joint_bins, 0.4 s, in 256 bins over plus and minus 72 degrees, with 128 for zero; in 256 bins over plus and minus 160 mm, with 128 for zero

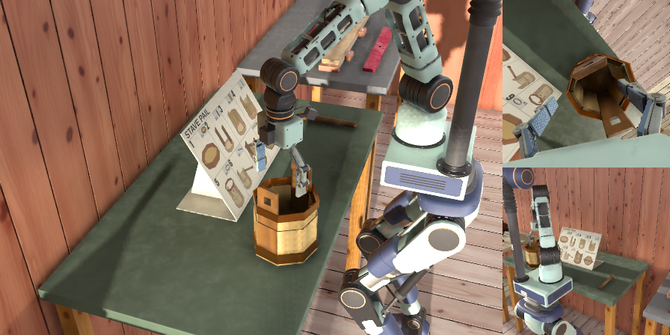R joints -54 21 1 99 0 60 -7, 308 396 994, -1 1 -100, -88 47 1, 130. Torso joints 320. Base. Camera -81 1519 1856, 31 -76 -57, -93 -36 -3

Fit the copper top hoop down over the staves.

120 123 127 138 127 123 154 252 128 128 128 128
